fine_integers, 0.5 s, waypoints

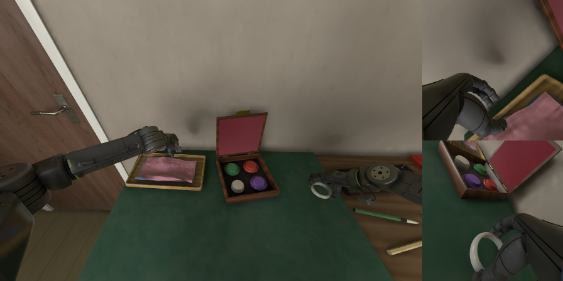R 479 -423 54, 2 1 -100, 77 64 2, 64, tips 13 1 105, 20 77 105, 5 79 105, -8 33 50, -18 33 45. L 626 156 123, 14 -1 -99, -99 10 -14, 30, tips 13 -18 105, 20 -61 105, 5 -61 105, -8 -33 56, -18 -32 50. Base. Head 0 41. Camera 138 -2 606, 75 0 -66, 0 -100 0
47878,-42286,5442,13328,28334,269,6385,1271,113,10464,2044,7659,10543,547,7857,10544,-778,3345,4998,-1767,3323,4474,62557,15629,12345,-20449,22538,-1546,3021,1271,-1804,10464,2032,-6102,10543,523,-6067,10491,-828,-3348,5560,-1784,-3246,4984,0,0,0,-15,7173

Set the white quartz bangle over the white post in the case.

49501,-29206,6838,13326,28345,299,4934,1344,1429,10502,1955,7035,10596,506,7310,10532,-839,3440,4766,-1775,3424,4306,62578,15642,12329,-20454,22541,-1572,3014,1267,-1813,10464,2034,-6151,10519,520,-6065,10494,-833,-3341,5562,-1726,-3269,4966,-17,23,2,-11,7173
